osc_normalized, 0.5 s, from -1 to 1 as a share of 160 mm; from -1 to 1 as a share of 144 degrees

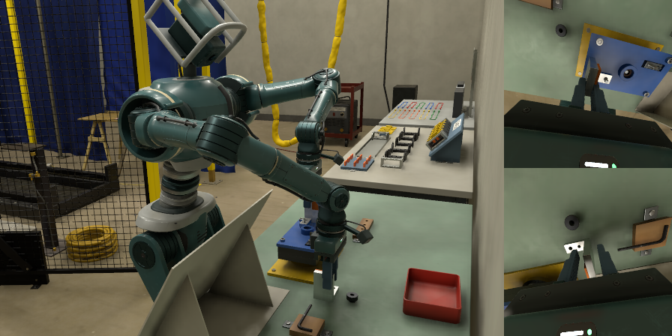R 494 -172 877, -1 0 -100, 0 -100 0, 35. L 356 80 967, 0 0 -100, 0 -100 0, 11. Base. Camera 755 -1127 1434, -41 87 -27, 91 42 -3

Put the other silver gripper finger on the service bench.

[-0.016, -0.004, 0.527, 0.000, -0.001, -0.140, 0.37, 0.000, 0.000, 0.000, 0.000, 0.000, 0.000, 0.99, 0.000, 0.000, 0.000]
